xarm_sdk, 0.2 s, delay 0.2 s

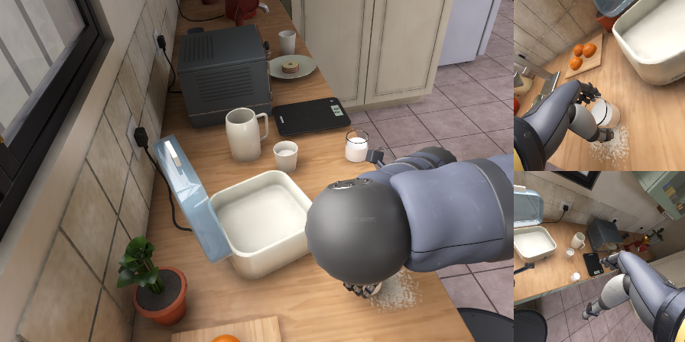R 373 -25 1391, 0 0 -100, 100 0 0, 96, tips 15 -12 123, 21 106 124, 4 106 125, -13 107 122, -28 104 102. L 356 269 950, 0 0 -100, -32 -95 0, 75, tips 15 -2 124, 21 -92 125, 4 -92 125, -12 -92 122, -28 -94 107. Camera 230 655 1548, 52 -54 -66, -78 -61 -11
right.set_servo_cartesian([373.0, -25.0, 1390.5, -180.0, 0.0, 90.0])
right.set_gripper_position(850)
right.move_thumb(14.9, -12.0, 123.1)
right.move_index(21.1, 105.6, 124.2)
right.move_middle(3.9, 106.3, 125.3)
right.move_ring(-12.6, 106.7, 121.6)
right.move_little(-28.2, 104.3, 102.2)
left.set_servo_cartesian([356.1, 268.7, 949.8, -180.0, 0.3, -18.9])
left.set_gripper_position(662)
left.move_thumb(15.1, -2.3, 124.2)
left.move_index(21.0, -92.2, 125.0)
left.move_middle(4.1, -91.9, 125.3)
left.move_ring(-12.4, -92.4, 121.6)
left.move_little(-27.7, -93.9, 107.4)

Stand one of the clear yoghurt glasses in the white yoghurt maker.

right.set_servo_cartesian([372.5, -25.0, 1390.2, -180.0, 0.0, 90.0])
left.set_servo_cartesian([356.7, 268.4, 948.2, -180.0, 0.1, -19.0])
left.set_gripper_position(666)
left.move_thumb(15.2, -1.9, 124.2)
left.move_index(20.9, -92.2, 125.0)
left.move_middle(4.1, -91.7, 125.3)
left.move_ring(-12.4, -92.7, 121.6)
left.move_little(-27.6, -94.7, 107.5)
